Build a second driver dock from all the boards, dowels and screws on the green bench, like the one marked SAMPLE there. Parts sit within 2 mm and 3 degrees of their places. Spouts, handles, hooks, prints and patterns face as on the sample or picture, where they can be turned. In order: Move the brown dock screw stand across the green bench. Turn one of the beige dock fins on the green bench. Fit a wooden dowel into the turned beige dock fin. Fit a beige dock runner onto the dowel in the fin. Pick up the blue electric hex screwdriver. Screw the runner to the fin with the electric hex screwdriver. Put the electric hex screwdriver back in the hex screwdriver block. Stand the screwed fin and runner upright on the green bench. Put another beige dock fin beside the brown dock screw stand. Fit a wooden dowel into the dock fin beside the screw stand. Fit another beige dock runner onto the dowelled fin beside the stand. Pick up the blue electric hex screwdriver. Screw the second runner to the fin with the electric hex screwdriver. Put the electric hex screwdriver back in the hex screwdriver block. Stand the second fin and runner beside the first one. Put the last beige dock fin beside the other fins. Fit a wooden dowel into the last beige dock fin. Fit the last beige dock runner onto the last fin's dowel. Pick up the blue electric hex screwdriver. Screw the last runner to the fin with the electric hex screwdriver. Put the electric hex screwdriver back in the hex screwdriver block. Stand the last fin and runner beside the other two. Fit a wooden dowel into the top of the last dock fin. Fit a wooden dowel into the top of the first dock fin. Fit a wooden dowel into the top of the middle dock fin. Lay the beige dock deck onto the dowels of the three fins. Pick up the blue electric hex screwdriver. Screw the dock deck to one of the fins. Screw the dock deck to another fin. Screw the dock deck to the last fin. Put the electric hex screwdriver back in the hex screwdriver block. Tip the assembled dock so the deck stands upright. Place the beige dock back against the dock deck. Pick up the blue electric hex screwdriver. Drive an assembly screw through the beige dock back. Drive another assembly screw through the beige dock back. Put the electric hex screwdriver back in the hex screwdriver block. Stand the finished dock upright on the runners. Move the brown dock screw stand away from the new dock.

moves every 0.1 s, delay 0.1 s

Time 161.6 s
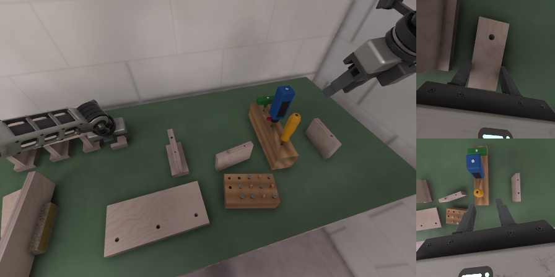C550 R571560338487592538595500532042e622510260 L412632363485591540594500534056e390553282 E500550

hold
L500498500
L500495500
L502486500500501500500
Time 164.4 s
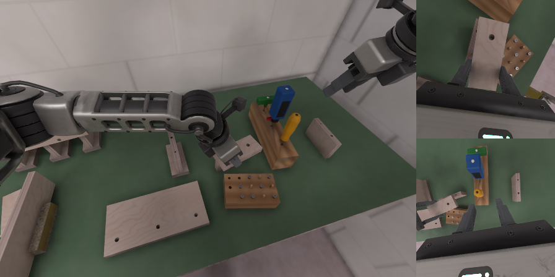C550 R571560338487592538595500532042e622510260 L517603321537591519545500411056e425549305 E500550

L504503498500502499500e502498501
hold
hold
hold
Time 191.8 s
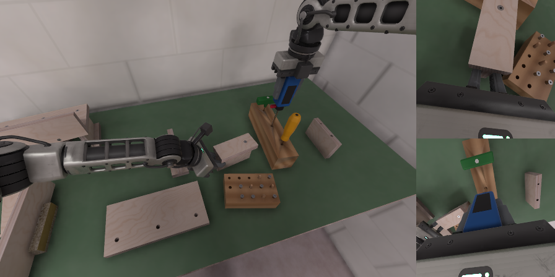C550 R556584364500600501599500515042e586513300 L509624331563571531544500410017e409566291 E500550

R500503500
R500510500
R500519500
R500525500
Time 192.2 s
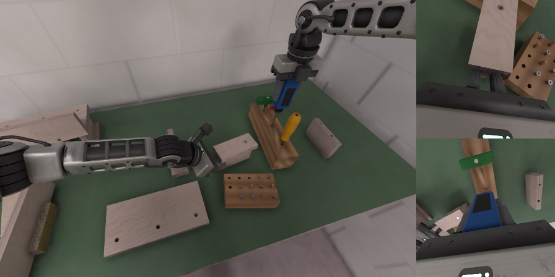C550 R557589364500600500599500515042e586515301 L509624331563571531544500410017e409566291 E500550

R500524499
R500519499
R500512500
R500505500
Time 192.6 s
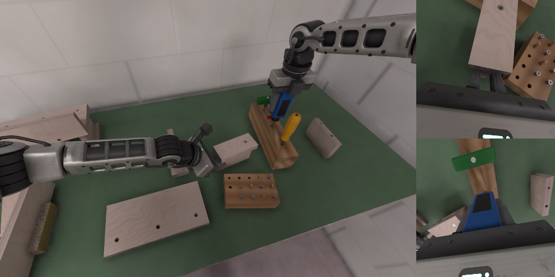C550 R557597364500600500599500515042e585520302 L509624331563571531544500410017e409566291 E500550

R500501500
hold
hold
hold
R500500500500500500522 L500496500
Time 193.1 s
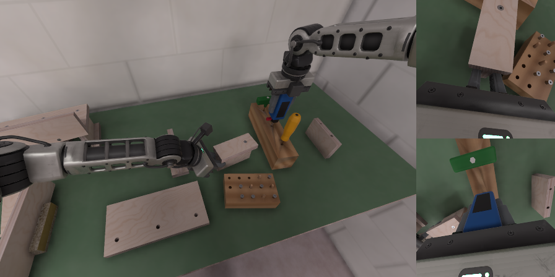C550 R557598364500600501599500515042e585520302 L509624331563571531544500410017e409566291 E500550

L500491500
R500500499 L500483500498499499500
R500499499 L498480500495498499500
R500494500 L496479500491497499500
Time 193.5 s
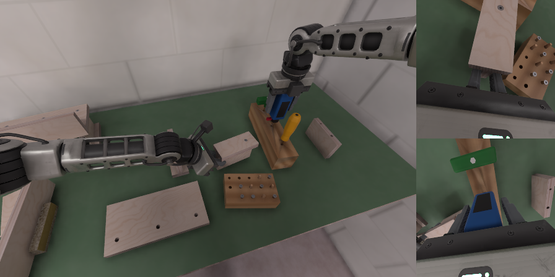C550 R556598364500600501599500515064e585520302 L509619331563572530545498411017e408563292 E500550

R500487500 L495482499486497499500
R500475499 L494484498483496499500
R500463499 L494487498482496499500
R498455499500498500500 L493488498482495498500
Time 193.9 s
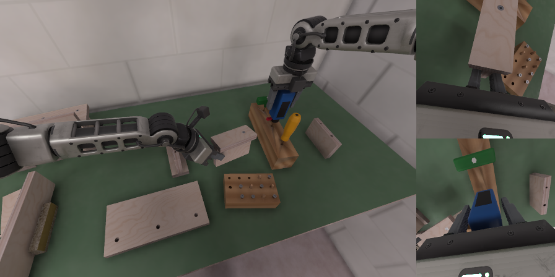C550 R557590364500600501599500515064e586515300 L507612331562576517549479416017e407557295 E500550

R496452497502496500500 L493487499481495498500
R491456493505493499500 L493487499481495499500
R485462488508490498500e509473486 L494487498481496499500
R477470482510487498500 L494487498481495499500
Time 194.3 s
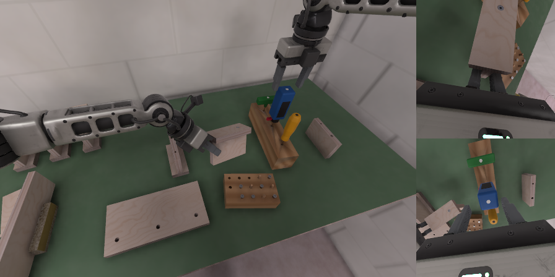C550 R554571362500600506597498522064e589505296 L504607330563578500554456429017e407554296 E500550

R471477477511486499500 L493486499481495499500
R468484474511485499500 L494487498481495499500
R466488472512484498500 L494487498481495498500
R464491471512484498500 L494487498481495498500
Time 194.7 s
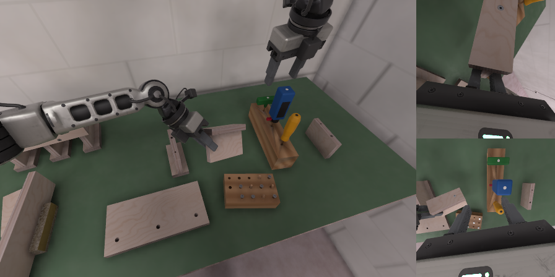C550 R542562353500597522590490542064e593497290 L501602329564575482558437448017e408554297 E500550

R464493471512484498500 L493486499482495499500
R464496471511484499500e495487495 L494486499482496499500
R464498470511484499500 L494485499481496499500
R463500470511485498500 L494486499481495499500
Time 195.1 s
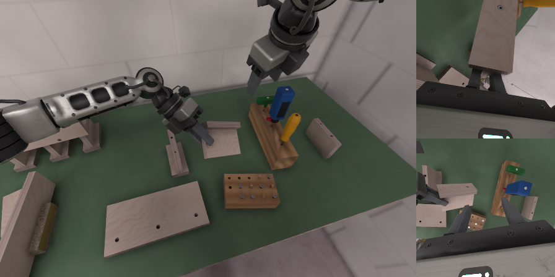C550 R526559340495592539578479559064e592492288 L498596329567566467560425471017e410553298 E500550

R463502470512485498500 L494485499481495499500
R463505471512484499500 L494485499481495499500
R465508472511484499500 L494485500481495499500
R469512475510485498500e474495510 L494485500481495499500
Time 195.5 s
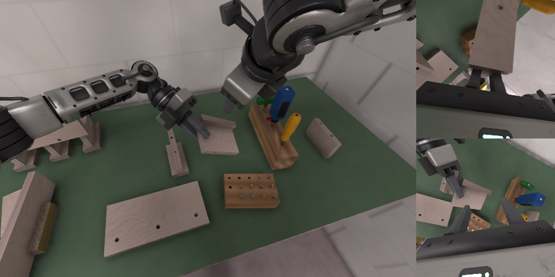C550 R511561328487584553562466570064e583488290 L496590328570554454560420498017e411553298 E500550

R474515479510487499500e474498510 L494485500481496499500
R482513485507491499500 L494485500482496499500
R490509492504495499500 L494485500482495499500
R496505497502497500500 L494485500481495499500
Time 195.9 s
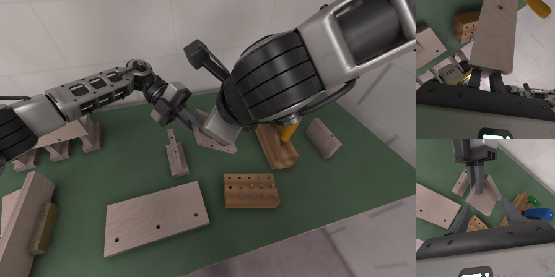C550 R501566320480577560550455574064e574488294 L493583328574540446559423524017e412554299 E500550

L494485500481495498500
L495485501481495498500
L494485501481495499500
L493484501481496499500
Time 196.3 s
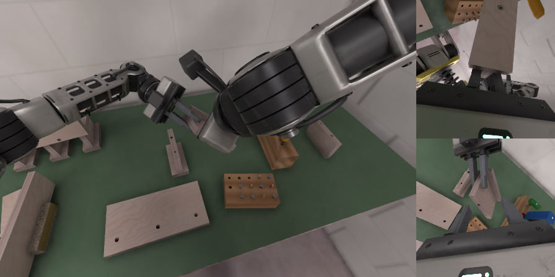C550 R500567319478577561548455575064e574489294 L491577329579523443555433550017e411555298 E500550

L494484501481496499500
L495486502482496499500
L495488502484496499500
L496491501489497499500e494499497
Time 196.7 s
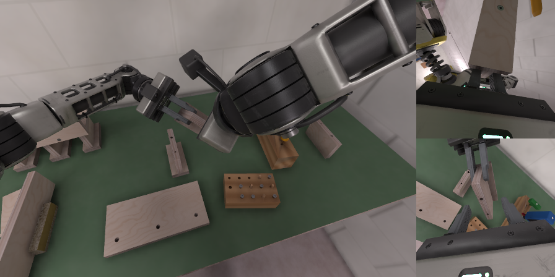C550 R500567319478577560548455575064e575489294 L488571329583506444551449569017e410556297 E500550

L497494500493498499500
L499496500
hold
hold
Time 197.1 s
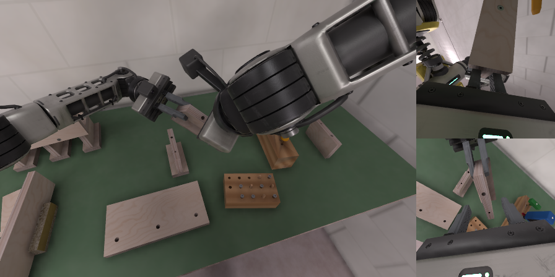C550 R500567319478577560548455575064e575489294 L487569330584501446549455575017e409556296 E500550

hold
R499503502500500500478
R498507505
R496512510
